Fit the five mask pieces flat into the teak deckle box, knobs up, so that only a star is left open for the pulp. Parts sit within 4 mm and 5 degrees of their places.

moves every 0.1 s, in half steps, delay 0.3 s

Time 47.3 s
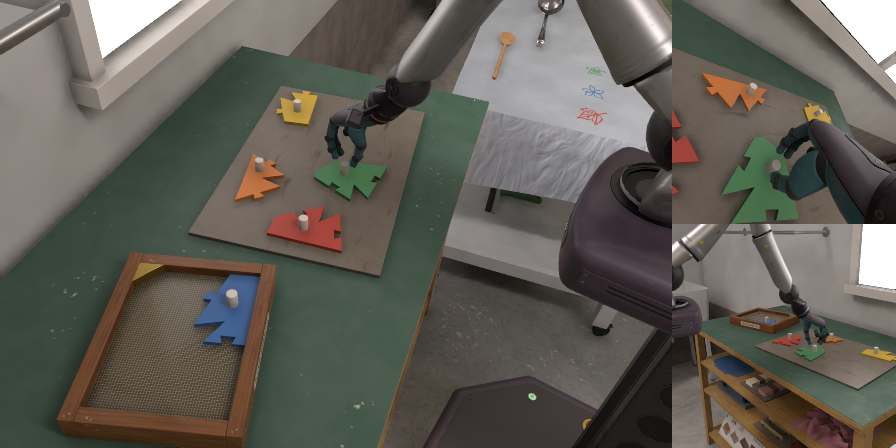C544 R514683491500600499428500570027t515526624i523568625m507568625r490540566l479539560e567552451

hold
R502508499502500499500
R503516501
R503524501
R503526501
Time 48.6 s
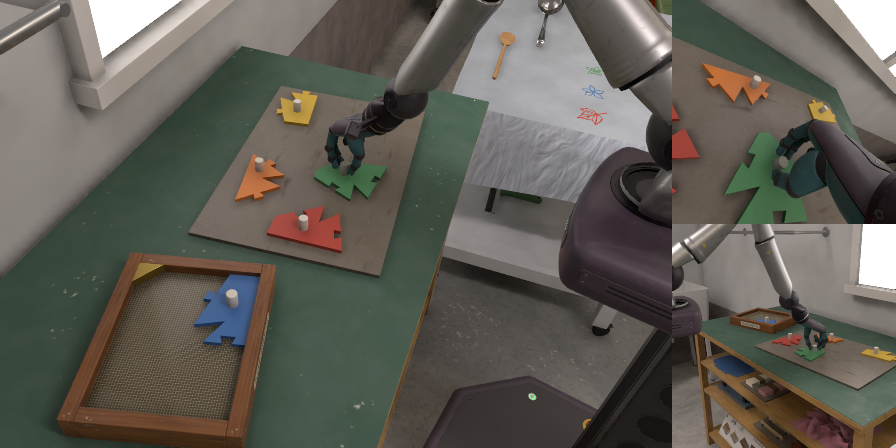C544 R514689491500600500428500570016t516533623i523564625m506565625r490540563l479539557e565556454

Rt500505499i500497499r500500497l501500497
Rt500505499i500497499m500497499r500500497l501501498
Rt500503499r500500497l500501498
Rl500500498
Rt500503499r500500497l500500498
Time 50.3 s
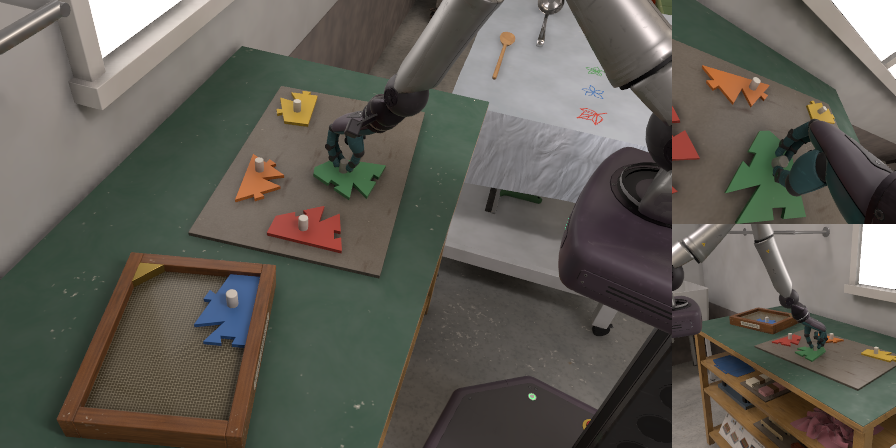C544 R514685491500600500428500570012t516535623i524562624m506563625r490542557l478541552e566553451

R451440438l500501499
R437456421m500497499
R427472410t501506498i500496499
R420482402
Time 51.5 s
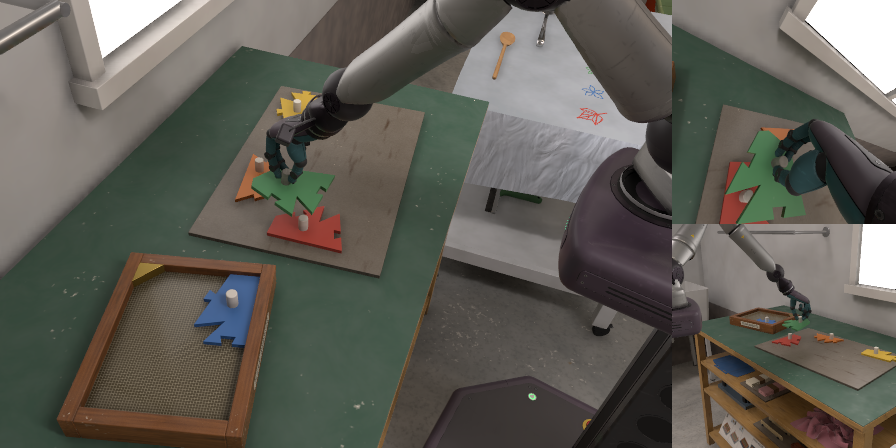C544 R483669454500600500427500569011t516535623i524561625m506562624r490543556l478542551e552556393

R419498398
R419498396501498502500e496584422
R419498398
R422498401
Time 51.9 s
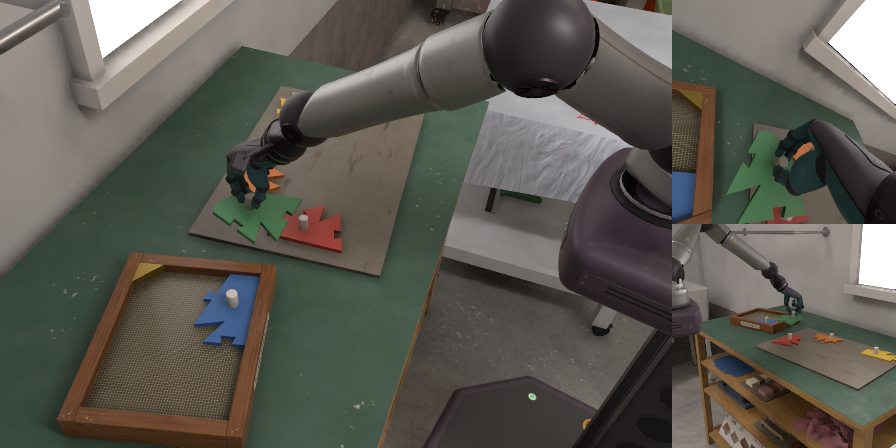C544 R469669437500600500427500568011t516535623i524561625m506562624r490543556l478542551e550568376

R426498406500498500500
R437500419
R447506433
R460512448
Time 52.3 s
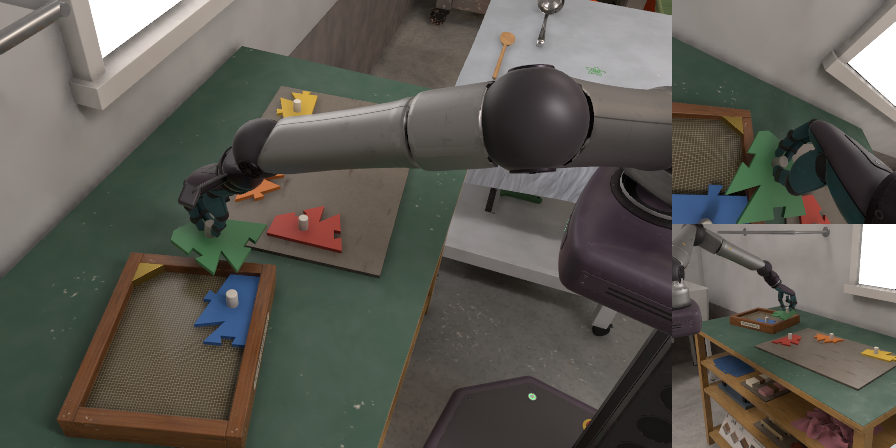C544 R457669422500600500426500568011t516535623i524561625m506562624r490543556l478542551e550579368

R471520463
R482524476
R492526488
R496520495
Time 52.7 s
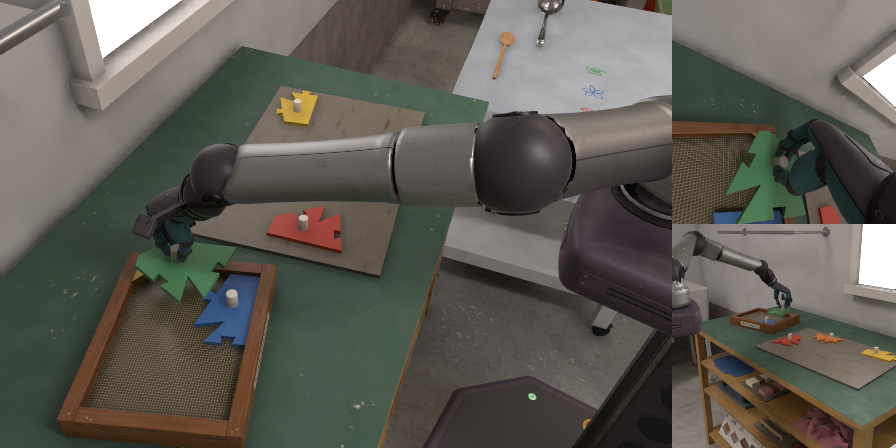C544 R446671408500600500426500567011t516535623i524561625m506562624r490543556l478542551e548590366

R499514498
hold
hold
hold
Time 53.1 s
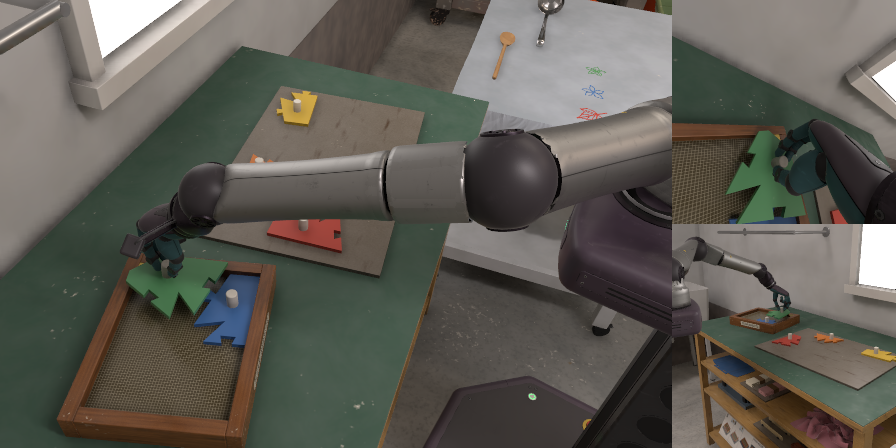C544 R444675406500600500426500567011t516535623i524561625m506562624r490543556l478542551e547593366

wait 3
R504496501
hold
R504496501
hold
hold
R503498501499502496500i499496499m500498500
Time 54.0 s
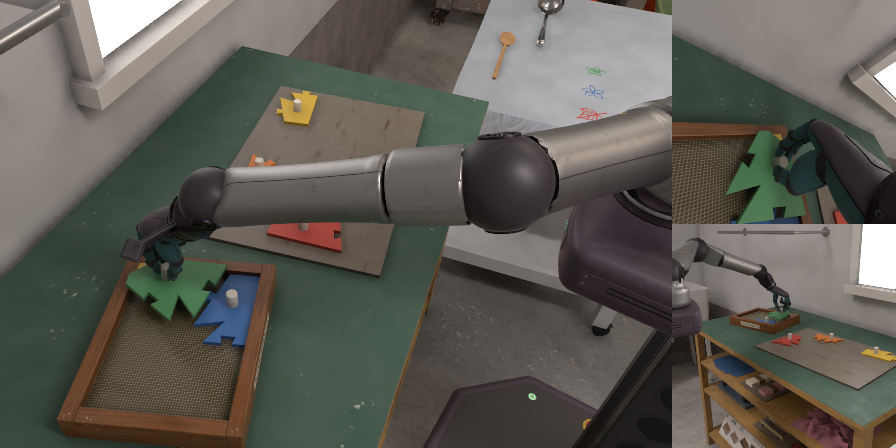C544 R444676406500600500426500567011t516535623i524561625m506562624r490543556l478542551e547594366

R501500502495504491500
R501504502494506487500
R501508502494508487500
R503510501496506489500
R501510502
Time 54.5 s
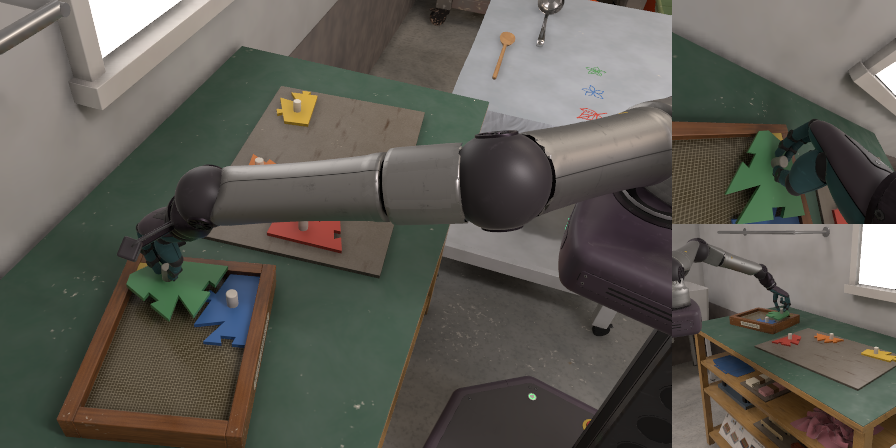C544 R444676406504600498427504568011t516535623i524561625m506562625r490543556l478542551e545594368

R501508502
R499508504
R498508507
R500508506
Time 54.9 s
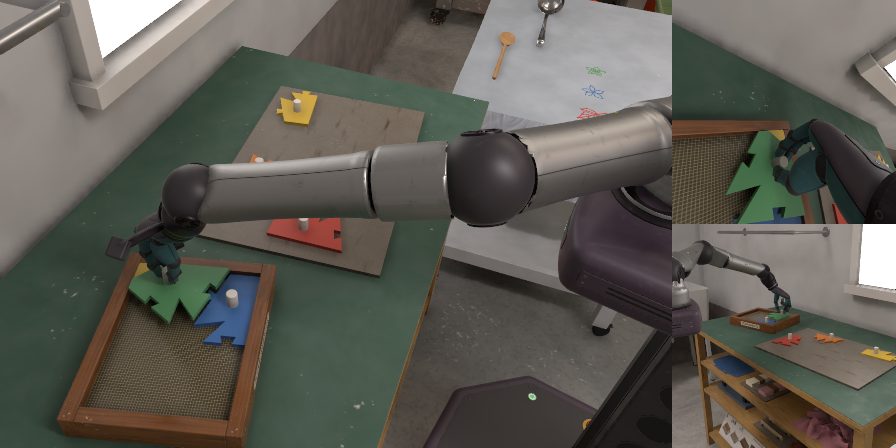C544 R444678406509600497429508570011t516535623i524561625m506562625r490543556l478542551e543597371

R501510504
R503510501
R504510499
R504508499
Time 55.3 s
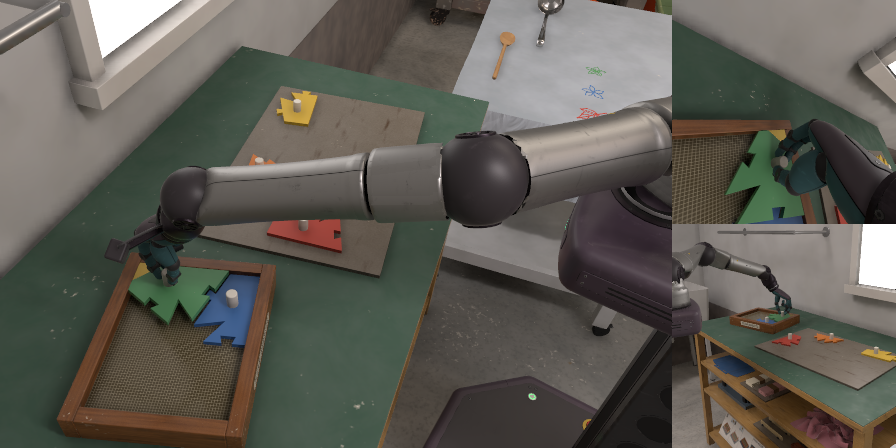C544 R443680407509600497429508570011t516535623i524561625m506562625r490543556l478542551e543598373

R504506499
hold
hold
hold
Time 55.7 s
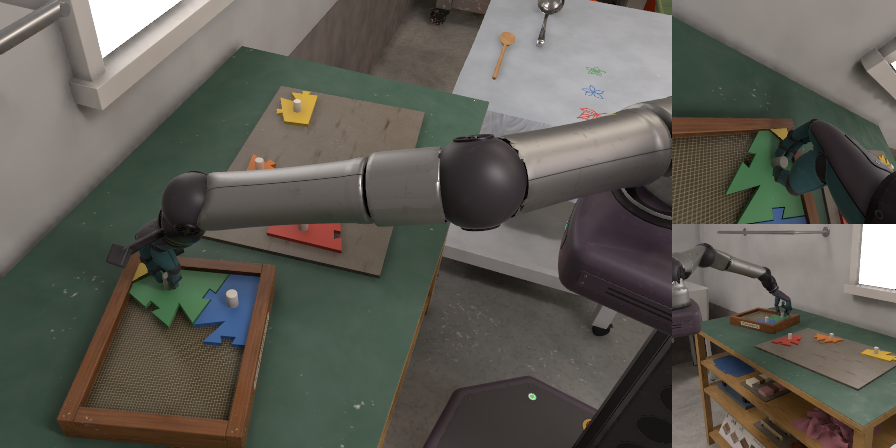C544 R443682407509600497429508570011t516535623i524561625m506562625r490543556l478542551e543599373

Rt501505499i499497499
Rt500502500i500499500m500499500
Rt500499500i500501500m500501500
Rt500498500i500502500m500503500
Ri500502500
hold
Rt500496500i500504500m500503500
R503488501t500495500m500503500r500500503l500499501
R503478501t499495500r500498506l500498503
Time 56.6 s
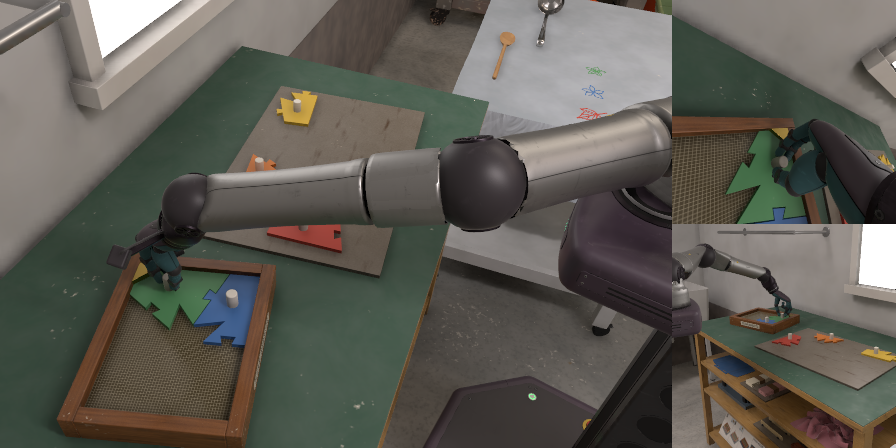C544 R443682407509600497429508570016t516533624i524564625m506564625r490543556l478542551e543600373

R506462505r500499504l501499505
R507452510t500498500i500501500r500498506l501499503e508476493
R512452525501502502500l501498504
R516462543t500499501l501498503
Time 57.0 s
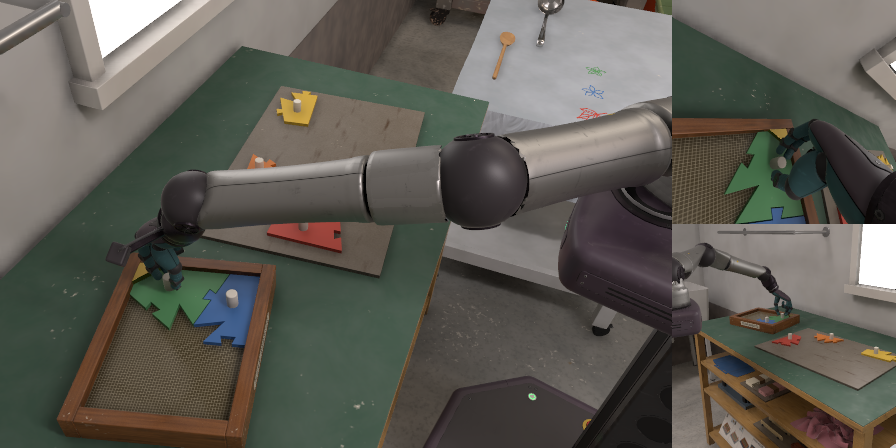C544 R443680407509600497429509570024t515527624i524567625m506567625r490542561l478540554e543598372

R524474568501504502500r500500502l501499503
R530484589501506502500
R536490608501508502500l500500501
R540496619501508502500l500500501
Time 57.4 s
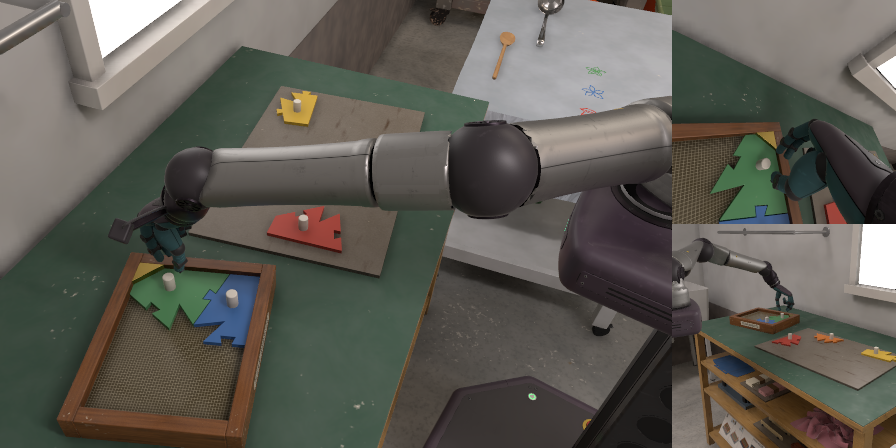C544 R445673413508600497430508571026t515526624i524568625m506567625r490540565l479538558e544592372

R544498626501508502500
R546498630501508502500e487476550
R546498630501508502500e486478555
R544498631501506504500e485482559
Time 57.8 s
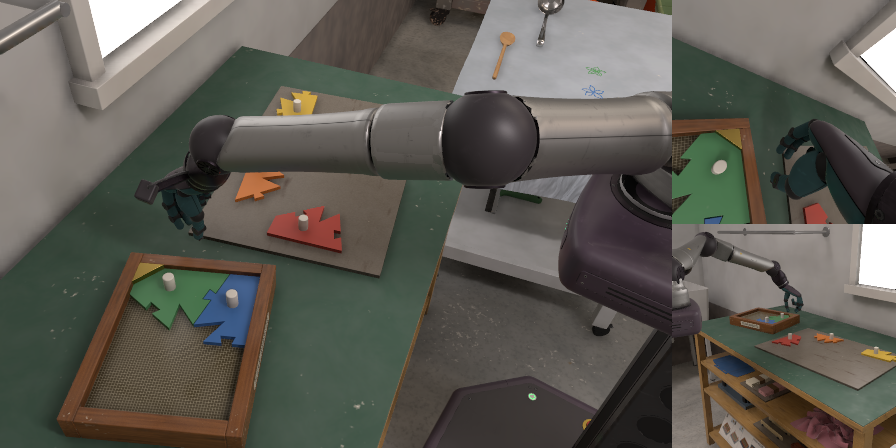C544 R451673432507600497433507574026t515526625i524568625m506567625r490541566l479539559e542587378

R543498629501506504500
R546498630501508504500
R545498628501508502500
R544498631501508502500
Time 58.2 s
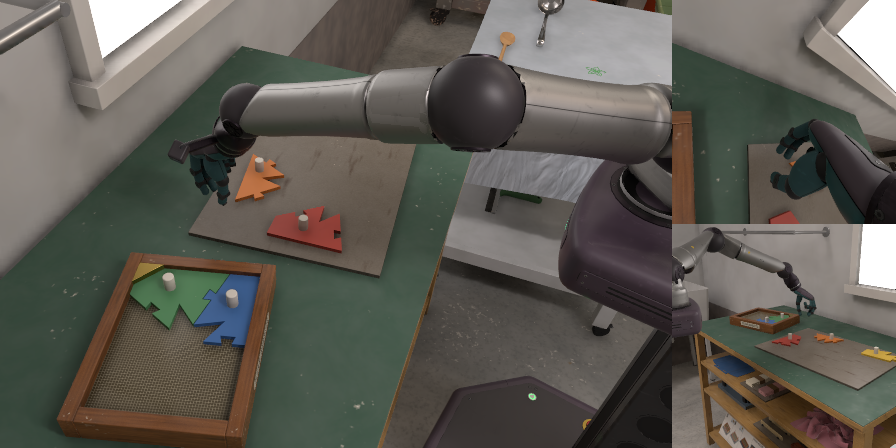C544 R458673454505600497436506576026t515526625i524568625m506567625r490541566l479539559e540583388

R544498631503508501500
R546498630503508501500
R545498628503508503500
R545498628501508504500e499504589
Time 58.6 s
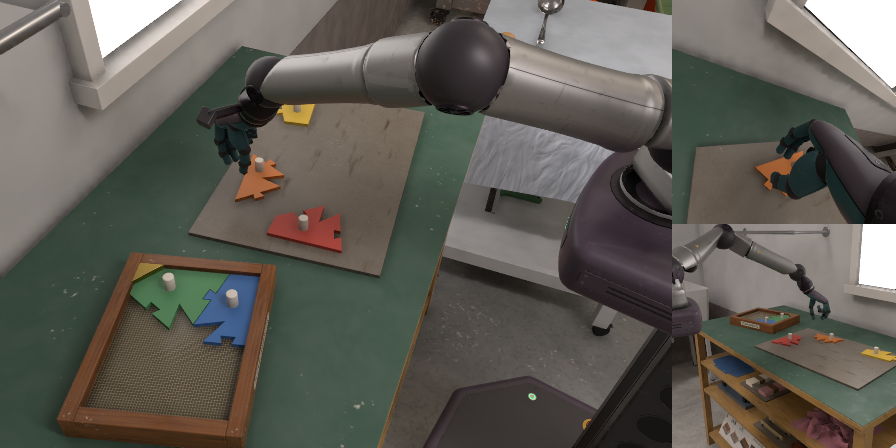C544 R465673476504600497440505579026t515526625i524568625m506567625r490541566l479539559e539580402

R543498629501508504500
R544498631501508504500
R544498631
R546498630501508502500
